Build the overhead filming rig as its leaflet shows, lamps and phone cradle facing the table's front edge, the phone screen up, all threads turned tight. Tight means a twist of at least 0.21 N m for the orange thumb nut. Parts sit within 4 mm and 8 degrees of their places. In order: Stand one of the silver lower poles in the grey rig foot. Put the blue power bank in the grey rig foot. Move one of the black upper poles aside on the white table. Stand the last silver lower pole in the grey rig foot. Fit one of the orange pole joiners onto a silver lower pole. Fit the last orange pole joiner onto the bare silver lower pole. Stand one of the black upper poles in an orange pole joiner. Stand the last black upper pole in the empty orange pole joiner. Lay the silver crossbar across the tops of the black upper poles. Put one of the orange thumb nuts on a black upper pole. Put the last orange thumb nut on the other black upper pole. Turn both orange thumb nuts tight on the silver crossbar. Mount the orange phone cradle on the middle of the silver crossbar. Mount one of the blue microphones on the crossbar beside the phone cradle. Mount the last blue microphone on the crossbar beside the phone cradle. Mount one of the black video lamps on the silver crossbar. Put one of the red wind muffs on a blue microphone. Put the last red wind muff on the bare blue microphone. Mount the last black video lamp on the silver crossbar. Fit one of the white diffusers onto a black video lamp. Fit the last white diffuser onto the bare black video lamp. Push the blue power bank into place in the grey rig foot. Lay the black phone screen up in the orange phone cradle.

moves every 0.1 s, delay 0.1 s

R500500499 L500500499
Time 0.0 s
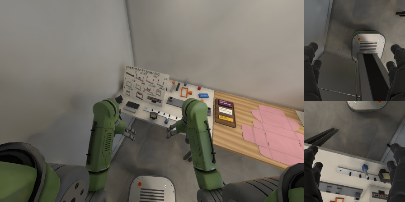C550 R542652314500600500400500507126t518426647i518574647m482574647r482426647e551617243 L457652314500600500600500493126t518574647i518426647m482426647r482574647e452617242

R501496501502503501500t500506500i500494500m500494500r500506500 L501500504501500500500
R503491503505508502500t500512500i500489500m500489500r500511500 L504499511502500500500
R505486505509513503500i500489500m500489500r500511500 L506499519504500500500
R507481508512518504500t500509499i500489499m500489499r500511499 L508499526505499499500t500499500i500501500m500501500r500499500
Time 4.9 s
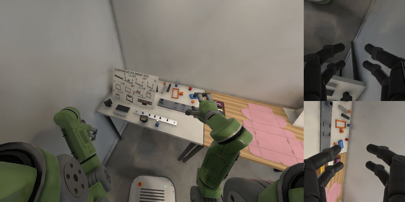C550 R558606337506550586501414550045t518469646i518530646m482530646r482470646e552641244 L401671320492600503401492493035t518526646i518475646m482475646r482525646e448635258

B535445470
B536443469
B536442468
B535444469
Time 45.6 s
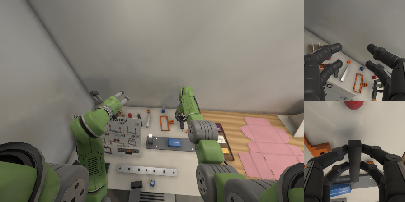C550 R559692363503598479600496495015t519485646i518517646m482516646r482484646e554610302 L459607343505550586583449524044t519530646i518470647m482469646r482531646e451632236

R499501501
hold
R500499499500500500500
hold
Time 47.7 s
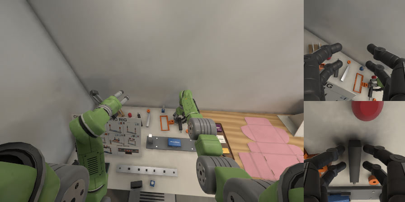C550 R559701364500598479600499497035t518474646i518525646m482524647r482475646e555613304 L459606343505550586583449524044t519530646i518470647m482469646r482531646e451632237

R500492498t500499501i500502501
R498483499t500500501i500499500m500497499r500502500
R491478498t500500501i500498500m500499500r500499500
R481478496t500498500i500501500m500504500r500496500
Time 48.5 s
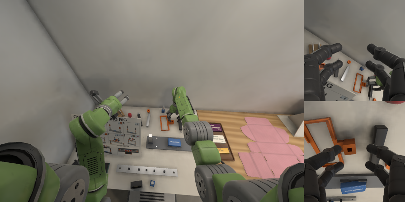C550 R539690361500598479600499493045t518469646i518531646m482531646r482470646e546612299 L459606343505550586583449524044t519530646i518470647m482469646r482531646e451632237

R445499491500503501500i500501500
R447500491500504501500
R454500492500504501500
R463499493
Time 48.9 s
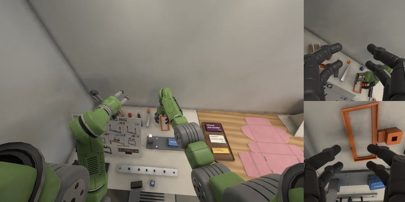C550 R519691358499598479599499488046t518469647i518531646m482531646r482469646e539613298 L459606343505550586582449524044t519530646i518470647m482469646r482531646e452632237

R475499495501502501500
R485500497
R494500498
hold
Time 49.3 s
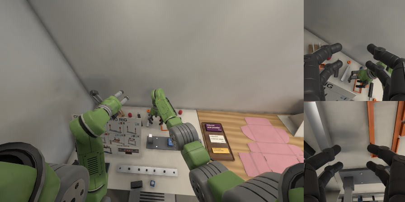C550 R509691356498598480599500486047t518469647i518531646m482531646r482469646e534614297 L459607343506550586582449524044t519530646i518470647m482469646r482531646e452632237

Re500512500
Re500512500
hold
B501501500
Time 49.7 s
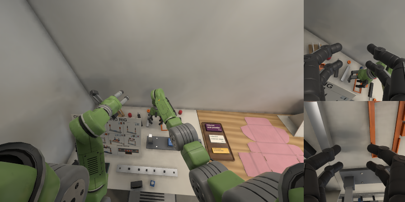C550 R509690356497598480599500486047t518469647i518531646m482531646r482469646e534615297 L459607343506550586582449524044t519530646i518470647m482469646r482531646e452632237

B507507500
B517518500
B525528501
B527531501
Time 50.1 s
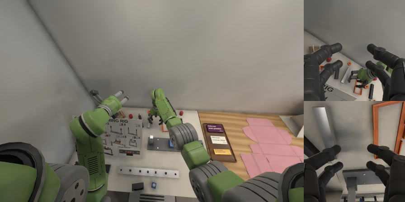C550 R508690358497598480599501486047t518469647i518531646m482531646r482469646e531615300 L458606344505550587583449524044t519530646i518470647m482469646r482531646e449632240

B523526501
B513515500
hold
hold
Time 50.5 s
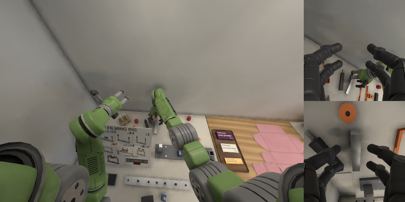C551 R511691354498598479599499486047t518469647i518531646m482531646r482469646e538615292 L460607342506551586582448525044t519530646i518470647m482469646r482531646e455631233

hold
hold
hold
hold
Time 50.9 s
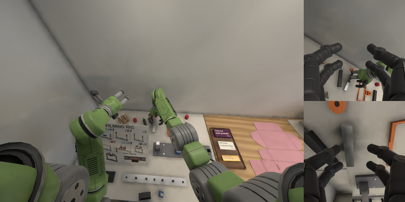C550 R508690357497598480599500486047t518469647i518531646m482531646r482469646e532615299 L459606344505550587583449524044t519530646i518470647m482469646r482531646e450632239

hold
hold
hold
R503505496
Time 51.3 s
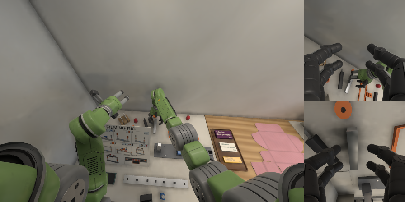C551 R509691356497598479599500486047t518469647i518531646m482531646r482469646e535615296 L459607343506550586582449524044t519530646i518470647m482469646r482531646e452632236

R503513497500501501500
R501516499 L500500501
R500515501
R500514500
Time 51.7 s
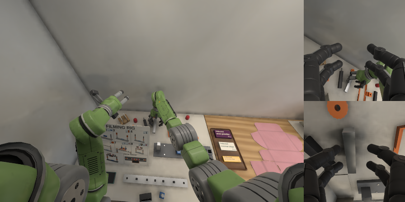C550 R509696356496598479599501485047t518469647i518531646m482531646r482469646e534617298 L459606344505550586583449524044t519530646i518470647m482469646r482531646e451632238

R500512498
R500506498
R501502498
R501500499
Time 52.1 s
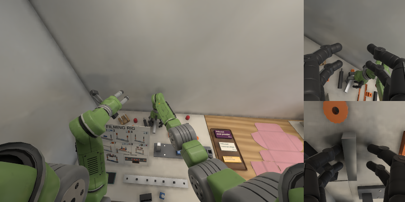C550 R509700356496598479599500485047t518469647i518531646m482531646r482469646e534618298 L459606343506550586582449524044t519530646i518470647m482469646r482531646e452632237

Rt500503500i500497500m500498500r500502500
Rt500509500i500492500m500492500r500508500
Rt500512500i500488500m500488500r500511500
Rt500512500i500488500m500488500r500511500
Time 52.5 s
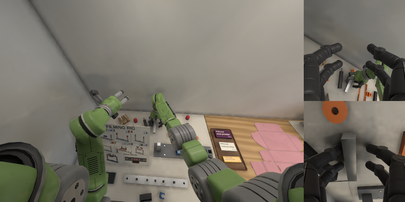C550 R509700356496598479599500485033t518476647i518525647m482526646r482475646e534618298 L459606343506550586582449524044t519530646i518470647m482469646r482531646e452632237

Rt500511500i500488500m500488500r500511500
Rt500505500i500495500m500495500r500504500
Rt500501500i500500499m500495500r500505500
Rt500506498i500492497m500493498r500507498
Rt500516494i500478491m500480492r500520492
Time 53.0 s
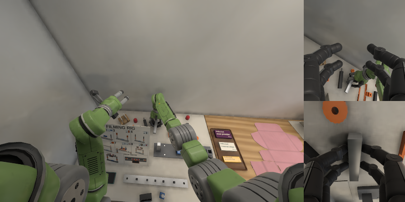C550 R509700356496598479599500485018t518484647i518518646m482517647r482482647e534618298 L459606343506550586582449524044t519530646i518470647m482469646r482531646e452632237

Rt500524489i500467484m500469484r500531484
R500498499t500524487i500466482m500468482r500532482
R500492499t500522488i500468483m500470483r500530484
R501485499t500521489i500470485m500471485r500528486
R501481499
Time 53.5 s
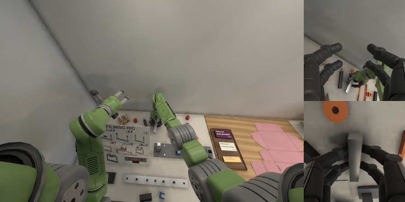C550 R509698356496598480599501485015t518486646i518517646m482516646r482484646e534617297 L459606343506550586582449524044t519530646i518470647m482469646r482531646e452632237

R500483499t500522489i500468484m500470484r500530485
R500489499i500467483m500469483r500530484
hold
hold
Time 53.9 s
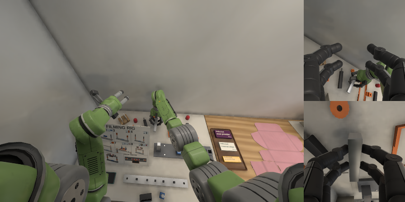C550 R509693356496598480599501485015t519486646i518517646m482516646r482484646e534616297 L459606343506550586582449524044t519530646i518470647m482469646r482531646e452632237

hold
R508496494501503495500
R517493488502507490500
R525490482503511486500
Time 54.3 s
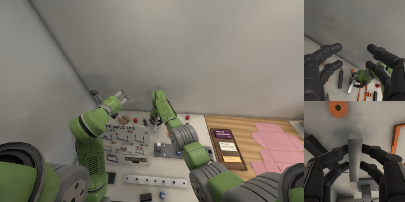C550 R511692355499598480599498484015t519486646i518517646m482516646r482484646e534616295 L459607343506550586582449524044t519530646i518470647m482469646r482531646e452632237

R530488479503514483500
R533487477503515481500
R533487478504515480500
R533487478504515480500
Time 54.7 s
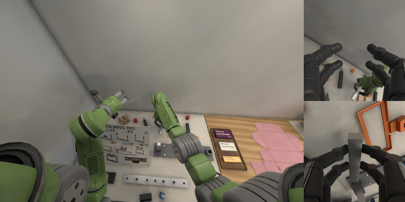C550 R523688347518597483591477465015t519486646i518517646m482516646r482484646e537618285 L459606344506550586582449524044t519530646i518470647m482469646r482531646e452632238

R533487478505515480500
R534488477506514480500
R534488477507514480500
R534488477508514480500
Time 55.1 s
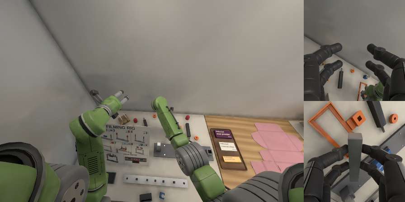C550 R540682337544588485568456442015t519486646i518517646m482516646r482484646e540618273 L459606344506550586582449524044t519530646i518470647m482469646r482531646e452632237

R533488477509513481500
R533488477510512481500
R534488477511511480500
R534490477512511480500
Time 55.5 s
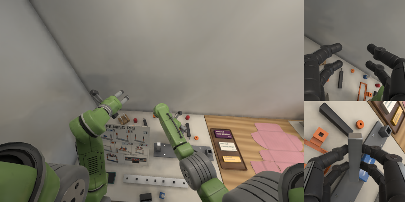C550 R554676328564576487543451424015t519486646i518517646m482516646r482484646e543618264 L459606344506550586582449524044t519530646i518470647m482469646r482531646e452632238

R534491477513510481500e509507478
R535492477513509481500e510509476
R535494477514509481500
R535496477515508481500
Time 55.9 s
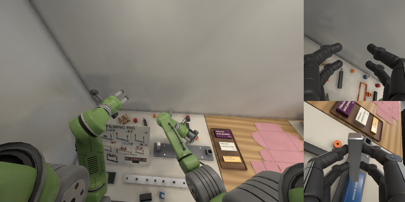C550 R570672318581558489518459411015t519486646i518517646m482516646r482484646e547621253 L459606344506550586582449524044t519530646i518470647m482469646r482531646e452632238

R535498476515507481500
R535500476516506481500
R534501477516504482500
R530501480514503485500
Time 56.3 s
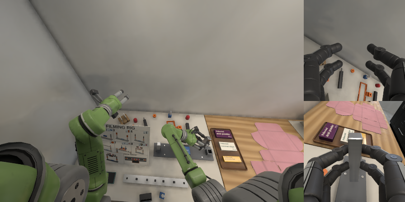C550 R583670310592539491501476403015t519486646i518517646m482516646r482484646e550624245 L459606344506550586582449524044t519530646i518470647m482469646r482531646e451632238

R524501484511503487500
R516501489508502491500
R509500493505501495500
R504500497502501497500
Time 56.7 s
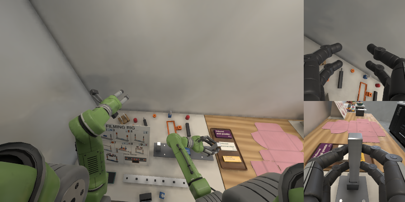C550 R594670302597522493494495400015t519486646i518517646m482516646r482484646e552628238 L459606344506550586583449524044t519530646i518470647m482469646r482531646e451632238

hold
hold
hold
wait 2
R500500500
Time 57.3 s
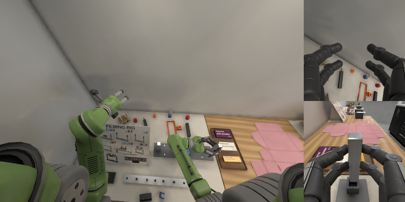C550 R595671302598520492493496400015t519486646i518517646m482516646r482484646e552628238 L459606344505550586583449524044t519530646i518470647m482469646r482531646e451632238

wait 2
R499505501e499496505 Le500494495
R498509502e498499508 Le500494494
R498509502
R499508500
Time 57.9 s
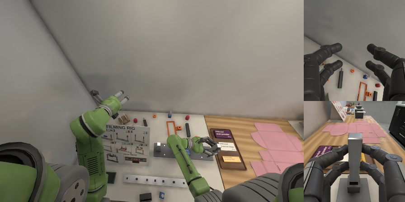C550 R595674303598520492493496400015t519486646i518517646m482516646r482484646e552629241 L459607344506550586582449524044t519530646i518470647m482469646r482531646e451631237

R500507500
R500507500
hold
hold
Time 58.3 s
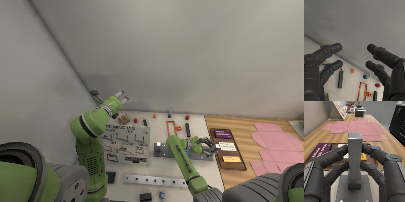C550 R595677303598520492493495400015t518485646i518517646m482516646r482484646e551630242 L459607344505550586583449524044t519530646i518470647m482469646r482531646e451631237

hold
R500505499
R500511499
R500513500
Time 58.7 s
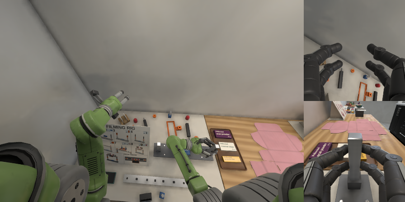C550 R595679303598520492493495400015t518485646i518517646m482516646r482484646e551631242 L459607344505550586583449524044t519530646i518470647m482469646r482531646e451631237

R500512499
R500510499501500501500
R500508499t500517492i500475489m500475488r500523489
R500504500t500506498i500491497m500491497r500508497
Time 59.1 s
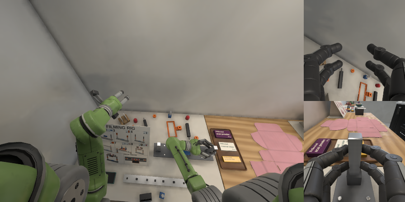C550 R595684303598521492493496400015t519485646i518517646m482516646r482484646e551633243 L459607344505550586583449524044t519530646i518470647m482469646r482531646e451631237

Rt500499500i500501500m500500501r500499500
Rt500499500m500501500r500499500
Rt500498500i500501500m500501500r500499500
Rt500498500i500502500m500502499r500498500
